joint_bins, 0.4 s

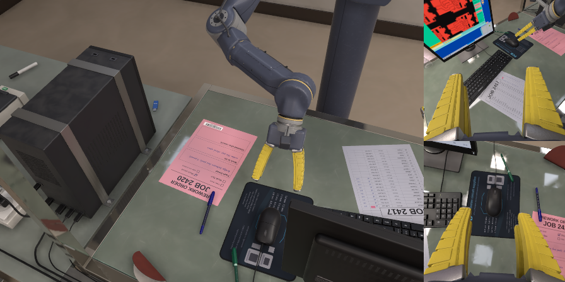R joints 63 6 -78 78 55 -84 -97, 730 88 122, 58 15 -80, 24 -97 0, 87. L joints 20 91 -42 133 42 -29 -123, 502 395 272, 75 -34 -56, -42 -91 -1, 110. Camera 1237 316 939, -50 -43 -76, -57 82 -8

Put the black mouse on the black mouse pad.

128 128 128 130 129 126 129 199 128 128 128 128 128 128 128 255
